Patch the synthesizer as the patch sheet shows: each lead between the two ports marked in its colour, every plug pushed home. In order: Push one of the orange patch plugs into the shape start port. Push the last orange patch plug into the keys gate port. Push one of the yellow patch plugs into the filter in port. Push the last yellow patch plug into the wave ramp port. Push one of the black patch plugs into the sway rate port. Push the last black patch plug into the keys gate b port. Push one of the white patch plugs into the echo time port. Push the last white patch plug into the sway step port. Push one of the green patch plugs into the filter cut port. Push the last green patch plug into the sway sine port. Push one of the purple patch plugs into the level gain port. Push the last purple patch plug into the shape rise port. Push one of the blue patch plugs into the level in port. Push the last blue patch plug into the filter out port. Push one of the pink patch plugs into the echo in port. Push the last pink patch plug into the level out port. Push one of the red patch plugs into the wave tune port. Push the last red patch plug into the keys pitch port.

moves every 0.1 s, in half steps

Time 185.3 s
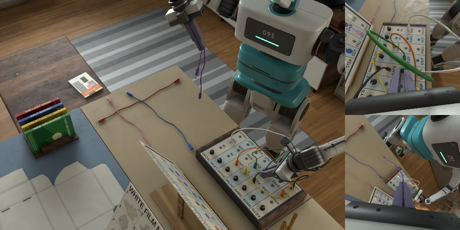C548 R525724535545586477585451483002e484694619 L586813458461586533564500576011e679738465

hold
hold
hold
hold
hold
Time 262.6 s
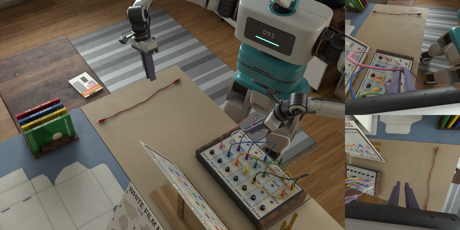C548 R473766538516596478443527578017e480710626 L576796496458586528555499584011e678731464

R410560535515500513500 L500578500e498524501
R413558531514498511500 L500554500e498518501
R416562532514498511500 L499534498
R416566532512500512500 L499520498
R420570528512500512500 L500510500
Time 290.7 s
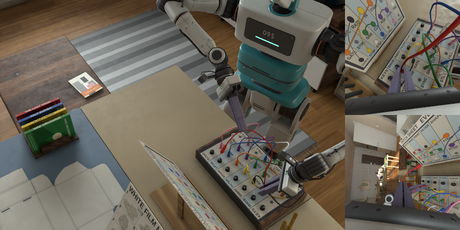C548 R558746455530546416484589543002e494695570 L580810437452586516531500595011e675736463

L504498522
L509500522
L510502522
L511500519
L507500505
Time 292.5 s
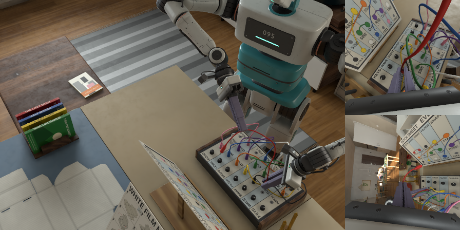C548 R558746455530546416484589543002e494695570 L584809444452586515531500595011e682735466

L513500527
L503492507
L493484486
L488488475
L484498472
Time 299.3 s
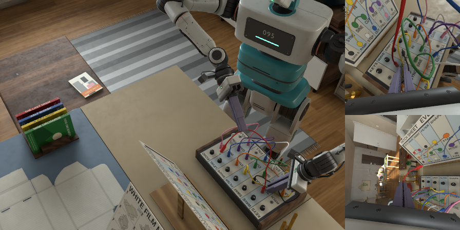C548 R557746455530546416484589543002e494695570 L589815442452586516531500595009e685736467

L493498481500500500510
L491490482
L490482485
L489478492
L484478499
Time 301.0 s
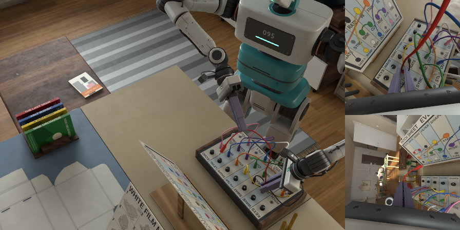C548 R558746455530546416484589543002e494695570 L582810440452586516531500595011e679737465

hold
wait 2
L500504500e499492498
L500508500e496494497
L502514499
L502522499
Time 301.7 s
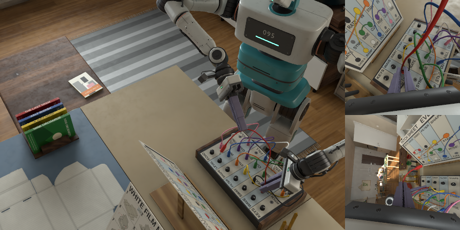C548 R558745455530546416484589543002e494695570 L582810440452586516531500595011e678736464

L500524500
L500526500
hold
L502516499
L502510499
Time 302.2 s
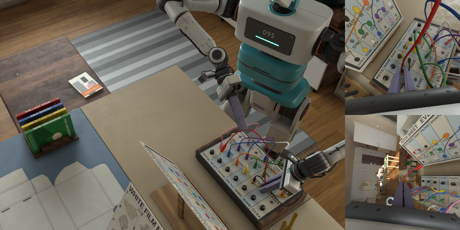C548 R558745455530546416484589543002e494695570 L582811440451586516531500595011e678736464

L502504499
L500502500
hold
hold
L502502499499500498510
L502502499499500498508
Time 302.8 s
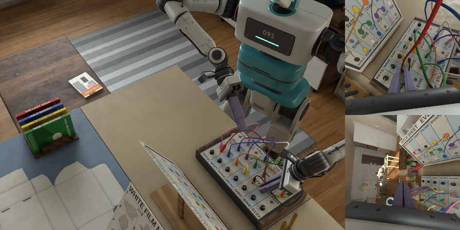C548 R557745455530546416484589543002e494695570 L582811440452586516531500595011e678736464

hold
hold
hold
hold
L500494500
L502482499
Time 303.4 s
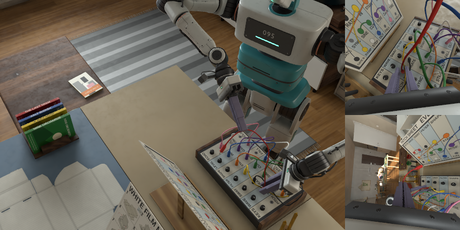C548 R558745455530546416484589543002e494695570 L582811440453587516531500595019e678736464

L507462497
L512440497
L510422497
L505408497
L503402501
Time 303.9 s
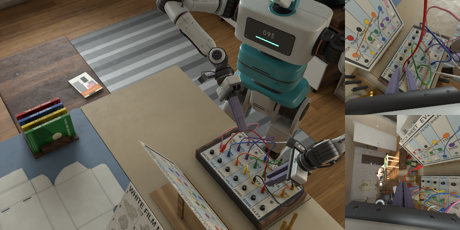C548 R558746455530546416484589543002e494695570 L584793439452587515531500595019e682731465

L504400500e507466501
L510402497e504466500
L517404494e506474504
L516408492499504503500e504474503
L506414495496512506500
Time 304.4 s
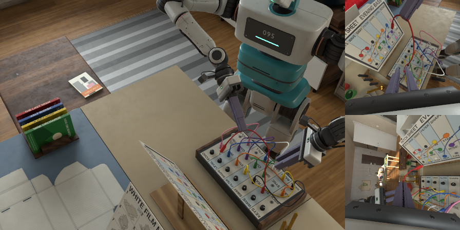C548 R558746455530546416484589543002e494695570 L587766438452586515532501595019e683722465

L490434498491520509526
L470462501487526511500
L458480505488530512500
L453490505486530513500
L453494505486528513500
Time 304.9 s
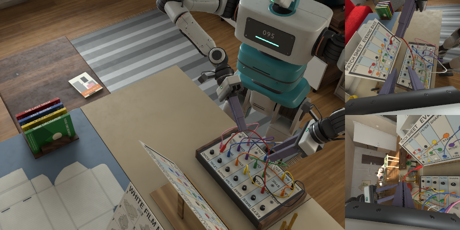C548 R557746455530546416484589543002e494695570 L579755438447583519554515583045e677721463

L454496507486528513500
L453496508486530513500
L453494508486530513500
L453494508486528513500
L454494507486528513500
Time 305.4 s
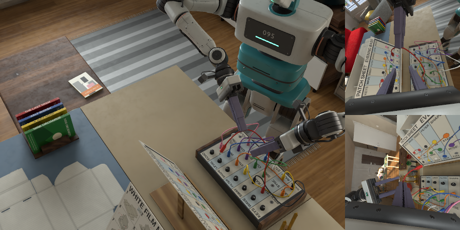C548 R557746455530546416484589543002e494695570 L566753440443579524572533562045e667722460

L454494507486530513500
R500500500499500498500 L454494507487530515500e459498493
L457494508486528513500
L461494506486524513500
L469496504489518510500
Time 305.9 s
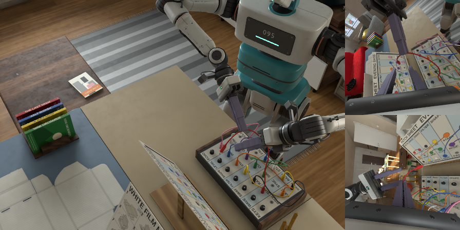C548 R558745455530545416485589543002e494696570 L554752442441575531580549535045e656723459

L479498503494512505500
L488498503497506504500
L496500500
hold
L502500499500500500500
hold
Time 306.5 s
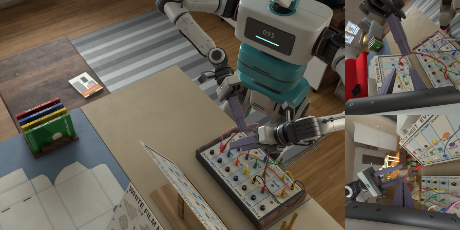C548 R558746455530545416485589543002e494696570 L551751443441574532580552529045e653723458

L498504501
L492508502500500496500
L485514505500500491500
L478522509499498489500
L471528514499496489489
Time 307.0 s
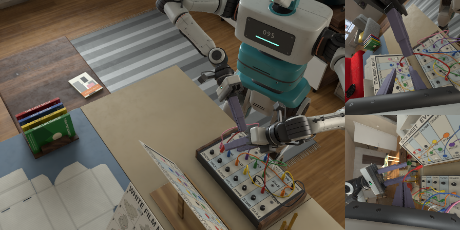C548 R557745455530545416485589543002e494696570 L548755444445577532583548529045e648723458

L470532517499498489500
L474528519501498493500
L480520519500498496500
R500500500 L487514515
L491510509
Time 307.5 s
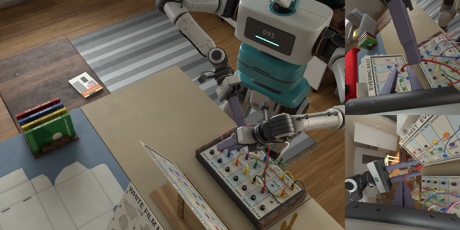C548 R558745455530545416485589543002e494696570 L542761449449580531585542531034e642724459

L495506504
hold
hold
L500500500500500500466
hold
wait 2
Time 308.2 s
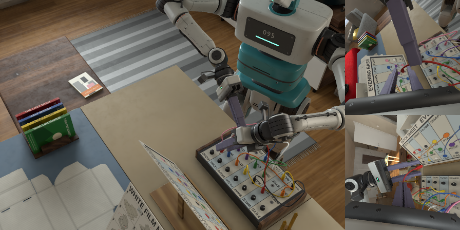C548 R557746455530545416485589543002e494696570 L541762449449580531585542531034e642724459

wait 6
R500500500500500500524
hold
hold
hold
hold
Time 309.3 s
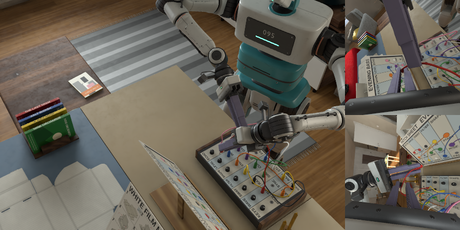C548 R557746455530545416485589543026e494696570 L541762449449580531585542531011e642724459

hold
R498498505e503492505
R495492513 Le501496497
R491480527 L504498498500498500500
R485466543 L507496497502494499500
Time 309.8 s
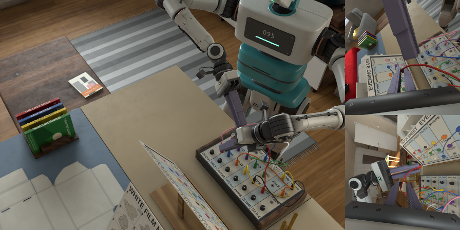C548 R556742459530545416485589543026e493693573 L542762449449580530585542532011e643724459

R480458559 L517498494505486497500
R475450568 L527496487507478497500
R477450567e503446583 L536496483509472496500
R481454562e512446579 L541496480513466494500
R483464548e514458565 L543496479513464494500
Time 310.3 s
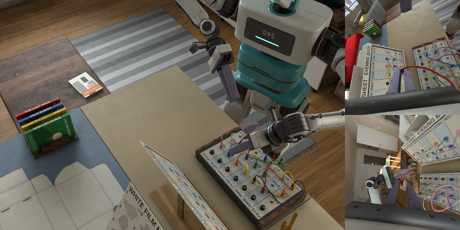C548 R550729477530545416485589542026e492681594 L550761444445580524575535556011e653724458

R488478530e509474542 L543494479513466494500
R494488516e506486522 L542496477513466494500
Re504492509 L542496477513466494500
L545496478511466495500
L546496480511466495500e547488510
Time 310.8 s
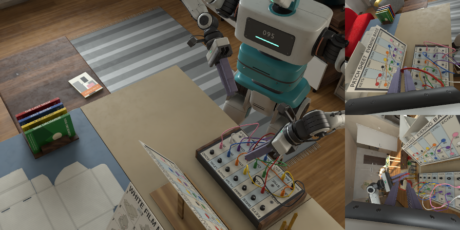C548 R548727480530545416485589543026e493678600 L563760438443581514553524581011e666723460

L543496479512466492500
L543496479512466492500
L545498478513466494500
L546496480513466494500
L546496480513466494500
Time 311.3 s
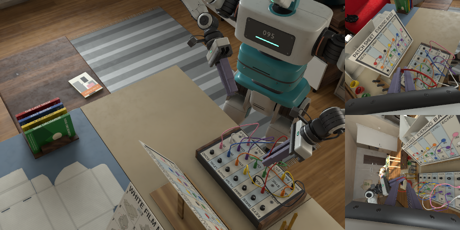C548 R549727480530545416485589543026e493678600 L575758433445583504524511597011e676720463

L543496479510466493500
L545504478510464493500
L546518480513464494500
L537546484511472495500
L520580490505486497500
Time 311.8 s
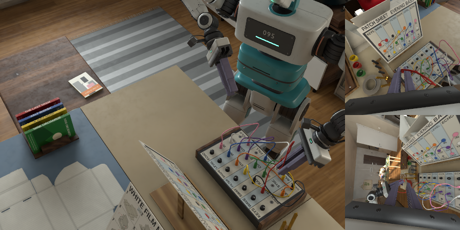C548 R549727480530545416485589543026e493678600 L586766428450586497494500600011e684721466

L506602495502494499500e517522507
L502608499e509520505
L500606500
L500606500
L502598499
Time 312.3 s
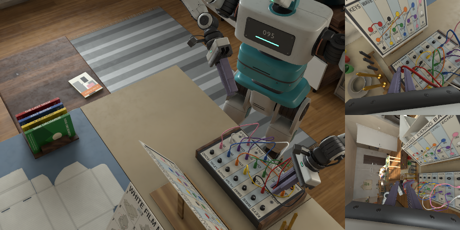C548 R549727480530545416485589543026e493678600 L587795427450587497492500600011e686728467

L500584500
L500564500
L504544503
L509524505
L512510507
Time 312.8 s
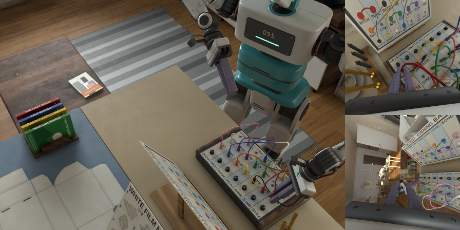C548 R549727480530545416485589543026e493678600 L588809428450586496492500600011e685733467

L511502508
L507500505
hold
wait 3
L501500502
hold
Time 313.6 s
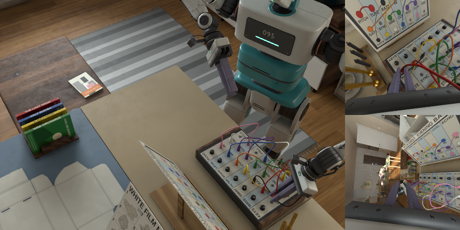C548 R549727480530545416485589543026e493678600 L589809429450586496492500600011e687733468

L501502502
L501506502
L500510500
L500512500
L500510500
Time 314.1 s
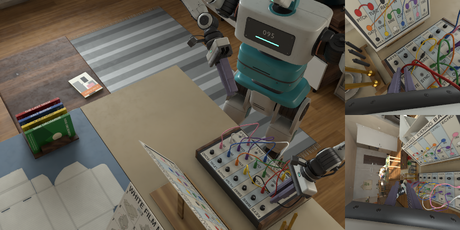C548 R549727480530545416485589543026e493678600 L589811429450586496492500600011e687734468

L501510502
hold
hold
hold
hold
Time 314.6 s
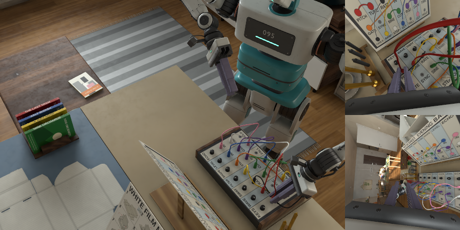C548 R549727480530545416485589543026e493678600 L589811429449586496492500600011e687734468

hold
hold
hold
hold
hold
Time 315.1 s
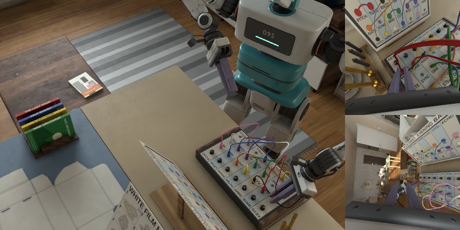C548 R549727480530545416485589543026e493678600 L589811429449586496492500600011e687734468

hold
L501510502
L501514502
L501520502
L501522502e494500496
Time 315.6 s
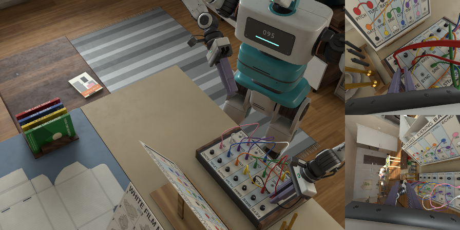C548 R549727480530545416485589543026e493678600 L589812429449586496492500600011e686734468

L501524502
L501526502
hold
hold
L501510502
L501504502
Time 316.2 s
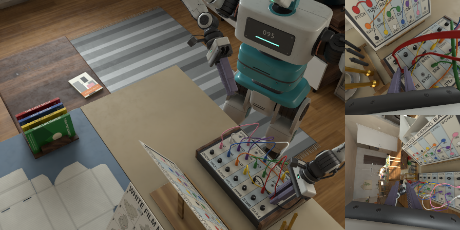C548 R549727480530545416485589542026e493678600 L589814429449586496492500600011e686734468

L501502502
hold
hold
L501502502500500500510
L501502502500500500508
hold
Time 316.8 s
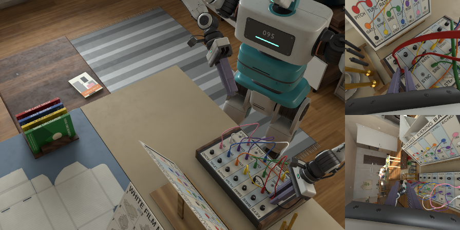C548 R549727480530545416485589543026e493678600 L589814429449586496492500600013e686734468

hold
L502492499
L504482498
L508464498
L512440501
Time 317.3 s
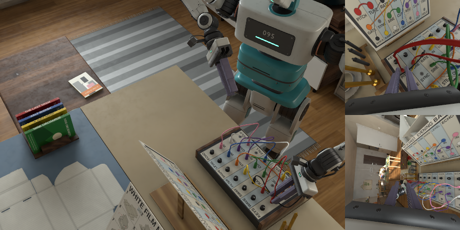C548 R549727480530545416485589543026e493678600 L590810429449586496492500600019e688733468

L510420502
L505408502
L503402501
L500400500e502472499
L498400501e498472496
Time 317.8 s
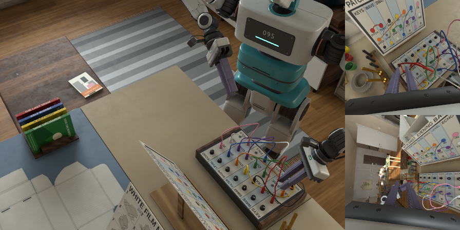C548 R549727480530545416485589543026e493678600 L592784429449586496492500600019e691726470

L498402501e491476495
L502402499502500499526e491478495
L505402497e488474495
L513404494
L529410486
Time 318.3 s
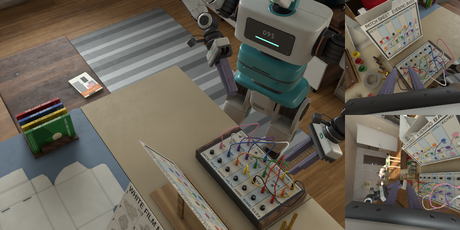C548 R549727480530545416485589543026e493678600 L594756429450586496492500600045e689719469

L540420483
L549432481
L542450482
L527468487
L513484494
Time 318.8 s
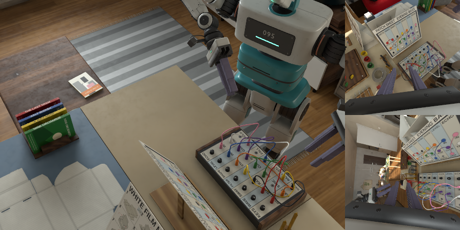C548 R549727480530545416485589543026e493678600 L604739424450586496492500600045e690716469

L504494498
hold
hold
hold
hold
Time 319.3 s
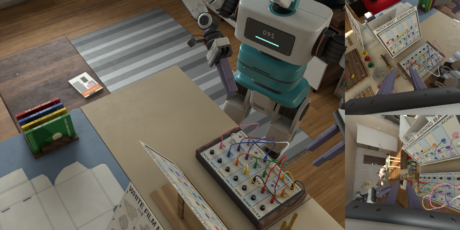C548 R549727480530545416485589543026e493678600 L605739424450586496492500600045e690715469

hold
hold
hold
hold
hold
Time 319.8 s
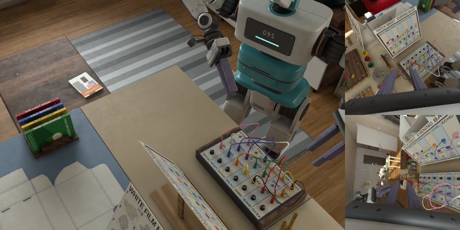C548 R549727480530545416485589543026e493678600 L605739424450586496492500600045e690715469

done
